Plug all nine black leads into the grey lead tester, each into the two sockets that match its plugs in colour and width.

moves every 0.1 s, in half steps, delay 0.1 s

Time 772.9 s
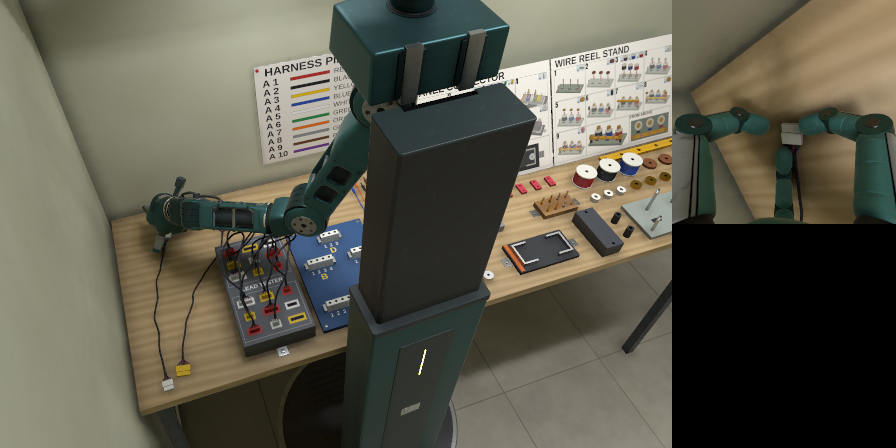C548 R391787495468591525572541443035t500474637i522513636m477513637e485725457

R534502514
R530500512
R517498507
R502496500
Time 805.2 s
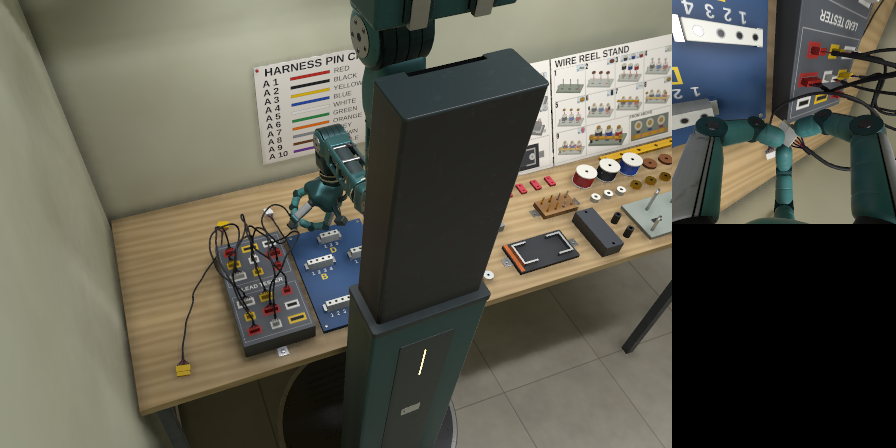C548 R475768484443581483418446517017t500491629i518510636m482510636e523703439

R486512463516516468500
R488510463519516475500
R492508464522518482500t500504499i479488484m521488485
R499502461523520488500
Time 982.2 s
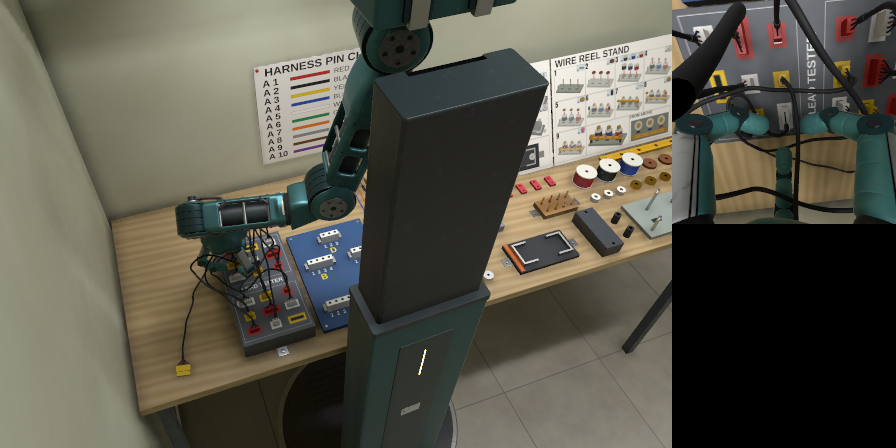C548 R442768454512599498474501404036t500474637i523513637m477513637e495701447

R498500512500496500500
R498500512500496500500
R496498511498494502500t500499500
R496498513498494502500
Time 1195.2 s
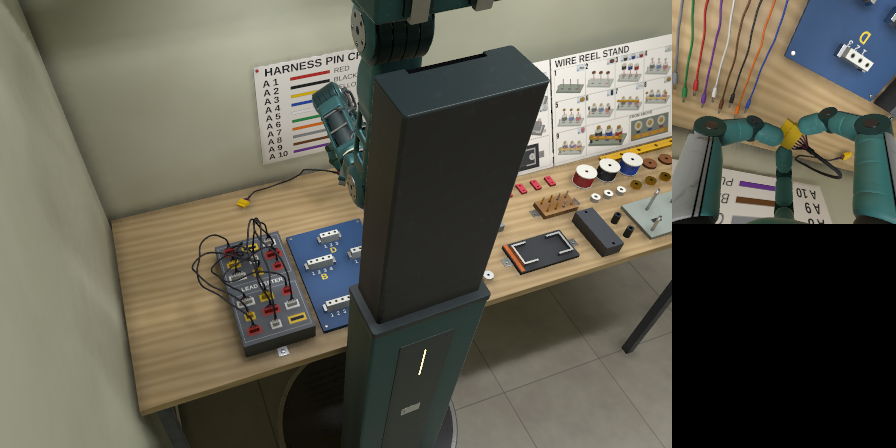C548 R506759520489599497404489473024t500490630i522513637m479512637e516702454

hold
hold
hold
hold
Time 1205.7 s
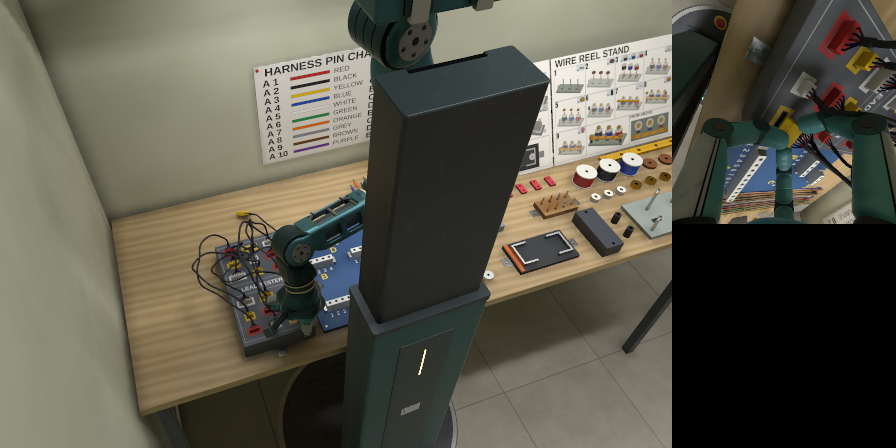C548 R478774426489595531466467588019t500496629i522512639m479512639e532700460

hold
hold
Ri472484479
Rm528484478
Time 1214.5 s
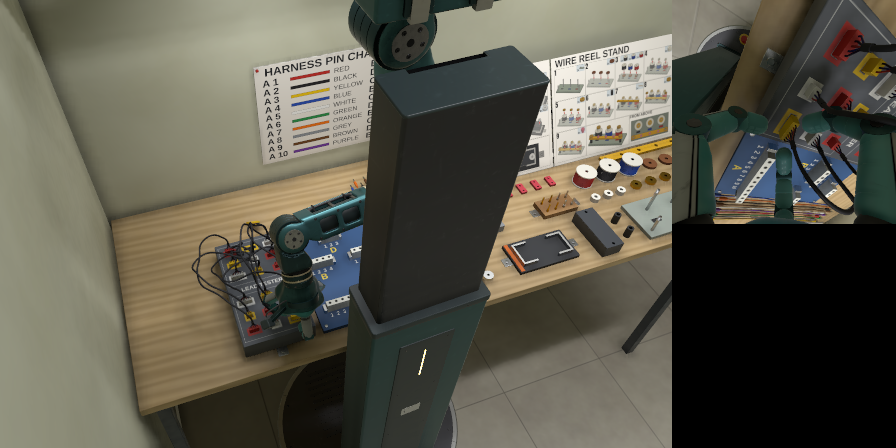C548 R478773424494599516467483593040t500473637i525515637m476514637e534700458

Rt500503500i497498500m503499500
Rt500505500i495497500m504497500
R500498502m504497500
Rt500503500i495497500m505497500
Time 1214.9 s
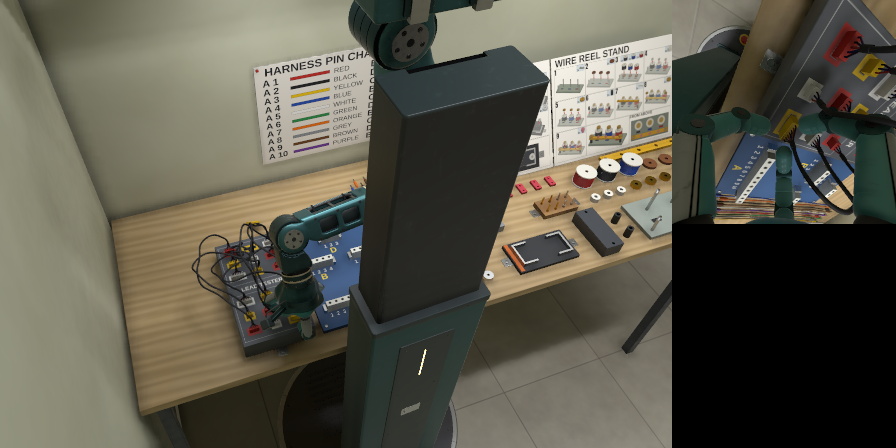C548 R478773424494599516467483593032t500476637i521512637m479512637e534700458

R500502502t500503500
R500504500t500503500
R500504500t500503498i494497497m505497497
Rt500501500i499499500m501500500
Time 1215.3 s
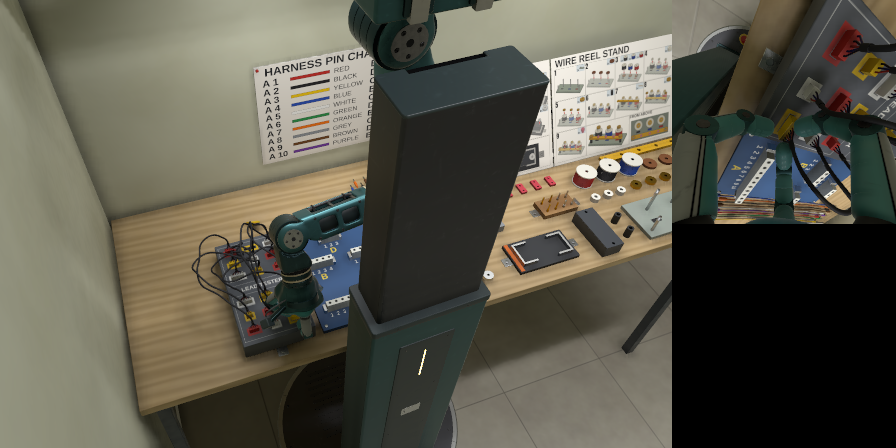C548 R478774424494599516467483593023t500480637i517510637m483510637e534700458

hold
Rm499501501
Ri501501500
hold
R500504500
R500506502
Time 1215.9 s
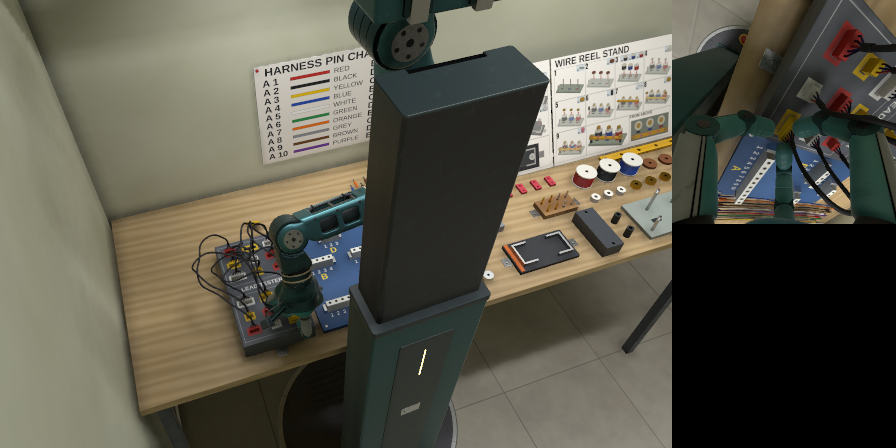C548 R478774424494599516467483593022t500481637i517510636m484510636e534700458

R500508500
R500510500
R502512500
R502514500i500500501
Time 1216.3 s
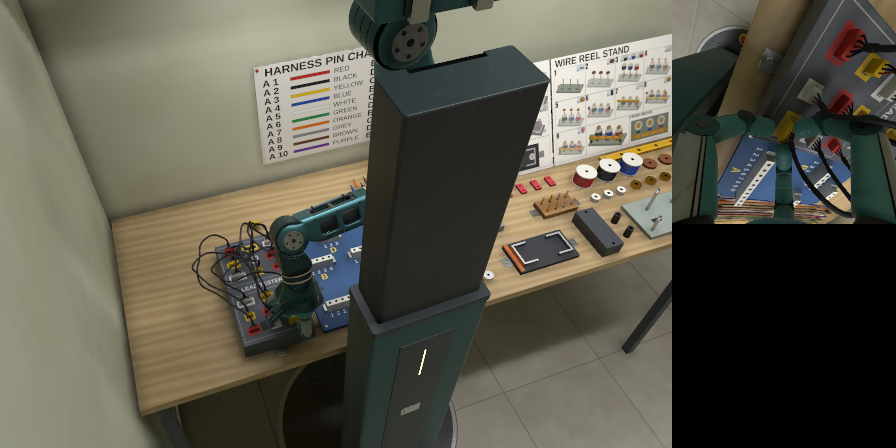C548 R478775424494599516467483593023t500481637i517510636m483510636e534700458

R500514500
R502516502i500500502
R502516502
R502518502i499500503m501499503
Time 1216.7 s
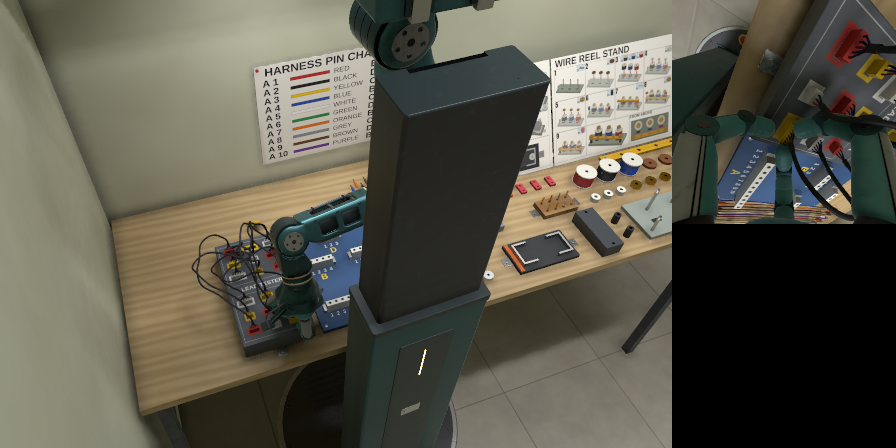C548 R478776424494599516467483593023t500480637i517510635m482510634e534700458

R502520500i499500504
R502520500m502499504
hold
Ri499500505m502499505
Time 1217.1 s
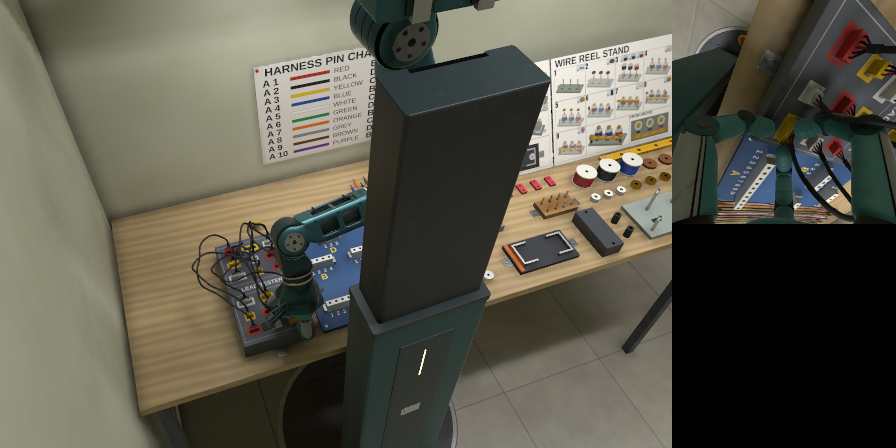C548 R478776424493599516467483593024t500480637i517510634m482510634e534700458

hold
R502522502i499500505m502499505
Ri499500505m502499505
R502522502
R502514500i499500506
R502506500m502499506
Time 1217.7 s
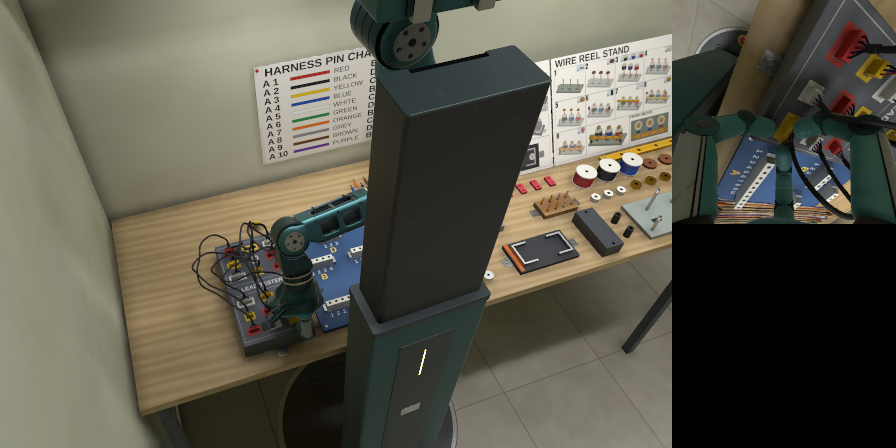C548 R478775424493599516467483593023t500480637i517510636m482510636e534700458

R502502500
R502498498m502499503
R503494496i500500501m502499501
R508490491m501499499
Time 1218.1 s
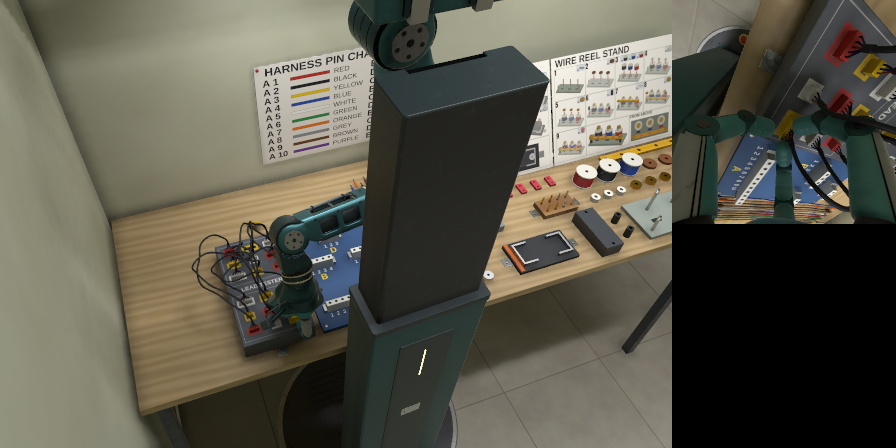C548 R478774424494599516467483593022t500480637i517510641m484509641e534700458

R513490484i500500498m501500498
R522492478m499501497
R533492478i500500497m499501497
R540490483
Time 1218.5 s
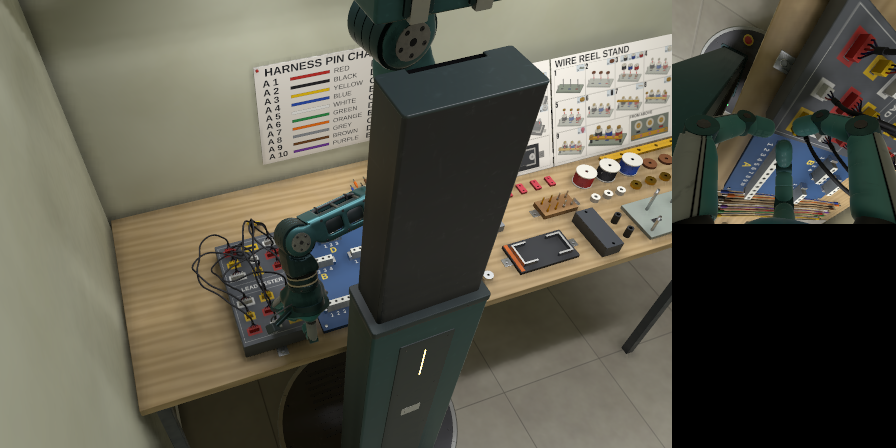C548 R482772420494599516467483593021t500480637i517510639m484509638e534700460

R546490494i500500498
R552488507502498500500
R546486517504494501500
R524490513504496501500
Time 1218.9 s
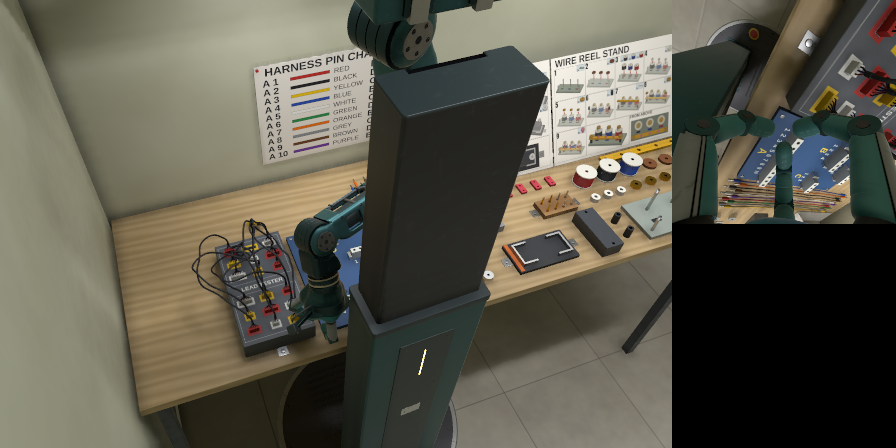C548 R492769420494598517466481592022t500480637i516510637m484509637e538698468

hold
hold
hold
hold
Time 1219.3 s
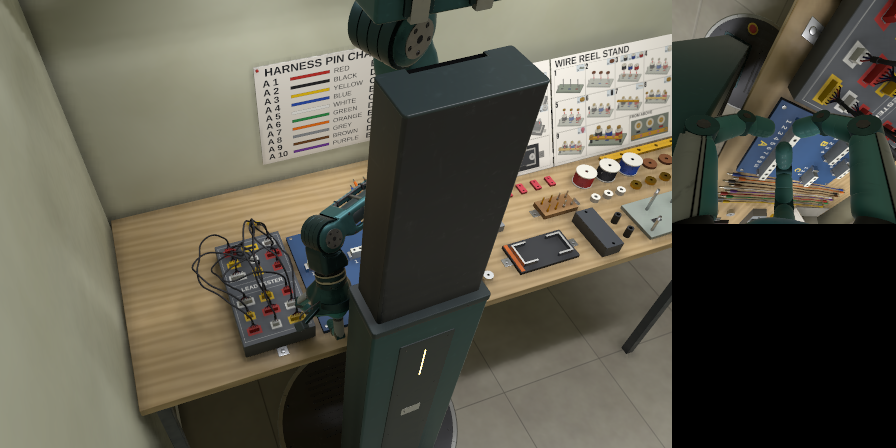C548 R494768421493598519465480592022t500480637i516510636m484509637e539697471

R498498512494498497500
R495492528489496494500
R497480548493484495500
R502470565500470498500
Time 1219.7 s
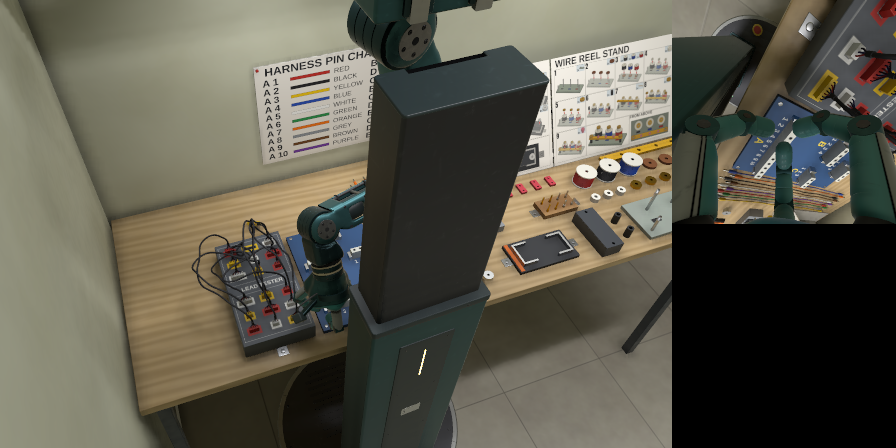C548 R493767425495599513462486591022t500480637i516510636m484509637e543696468

R506470576510460500500
R510476581522452500500
R504484580530448503500
R498490577531446506500
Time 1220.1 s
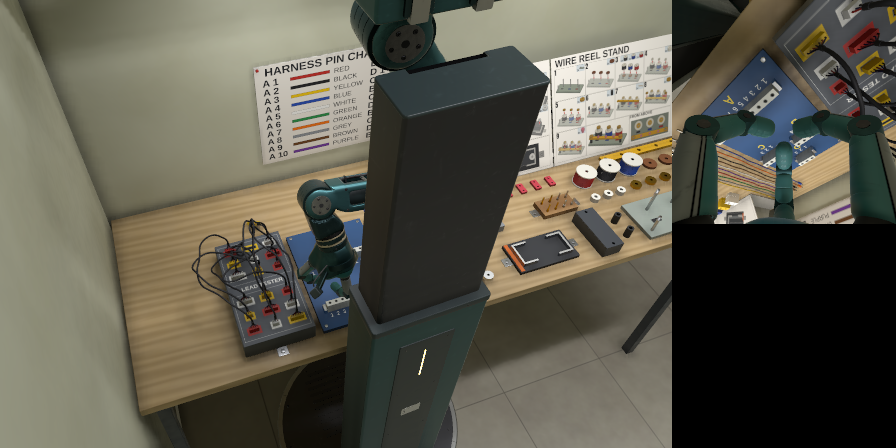C548 R494761441490597520435478573022t500480637i516510636m484509637e552694460

R491496574529446507500
R485500572529448509500
R480504565525452507500
R473504558520456502500
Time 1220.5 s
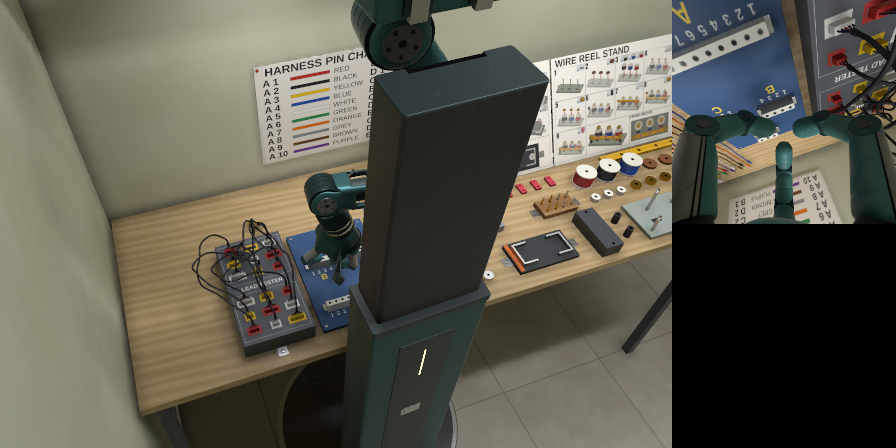C548 R492760457474591532415463537022t500480637i516510636m484509637e556692459

R468506553515462495500
R467506549510468490500
R464508550509470485500
R462508554507468483500
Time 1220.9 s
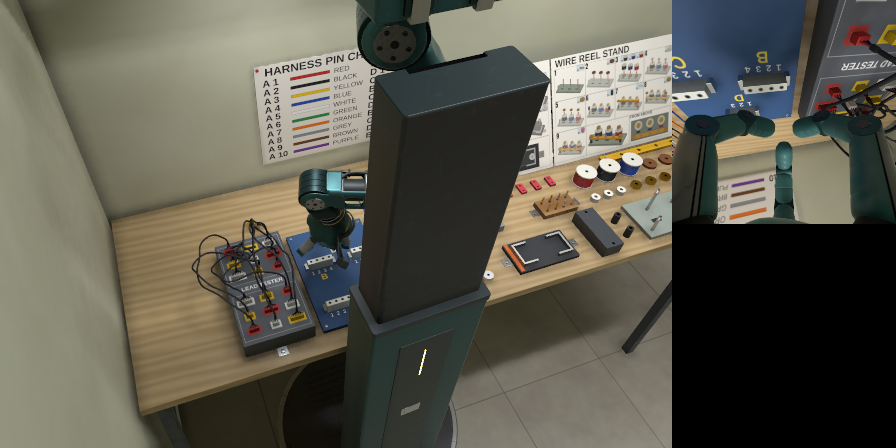C548 R486761468470590531407465510022t500480637i517510636m484509637e553694450

R468506555505466483500
R476502553503464484500
R487498550501462484500
R493494548499462482500
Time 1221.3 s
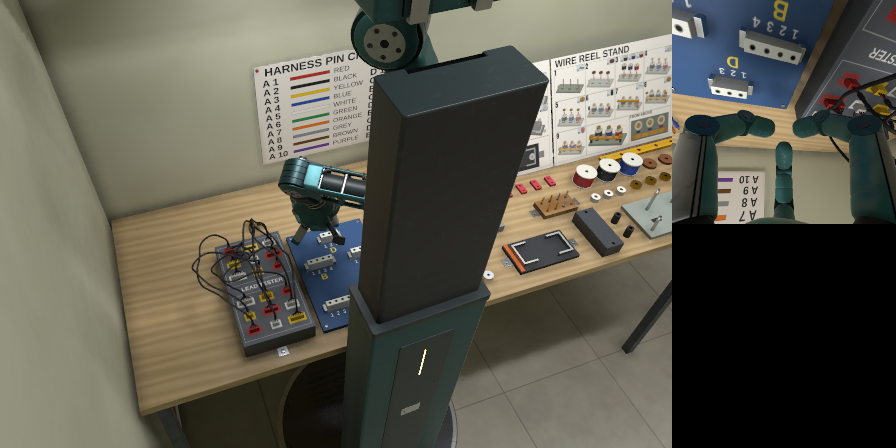C548 R480763479473593525404477484022t500480637i517510636m484509637e542698444

R497492548498462479500
R497494550496460479500
R490496553498454479500
R480500553497448481500
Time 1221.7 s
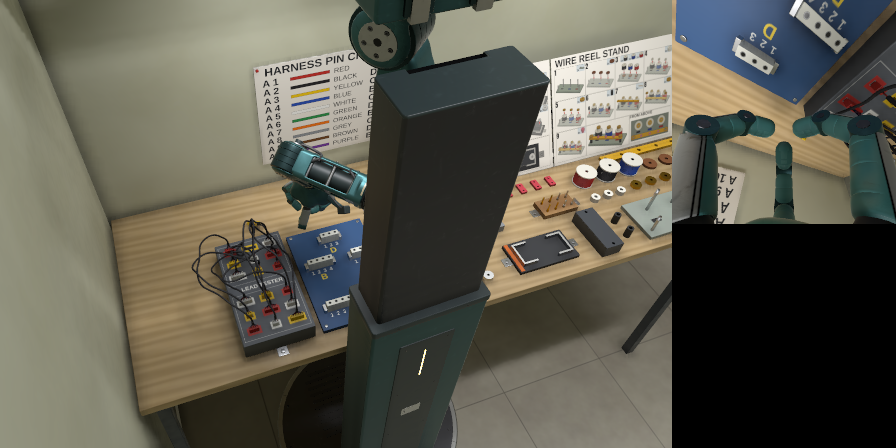C548 R480761490481597515410490457022t500480637i517510636m484509637e534700442

R472502552497444483500
R468504551497444485500
R466504551496442487500
R467502549498444487500
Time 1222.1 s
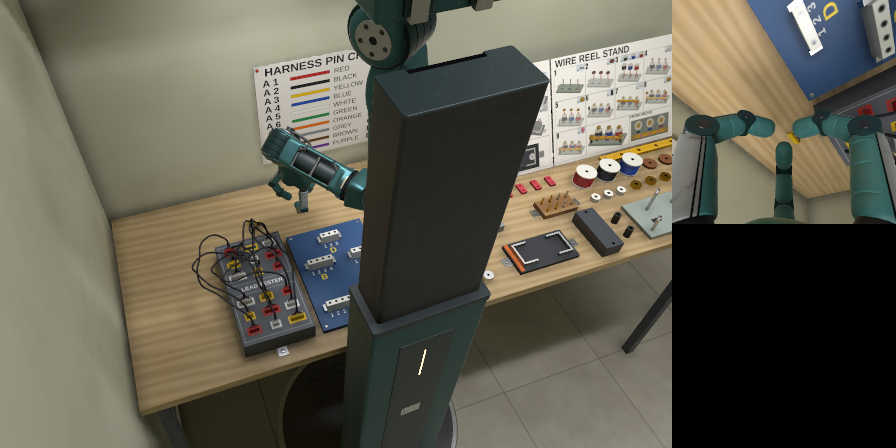C548 R474762501489599506435497424022t500480637i517510636m484509637e524702446

R472502540500454490500
R481502527499468492500
R491502515499484496500
R497500504500494500500
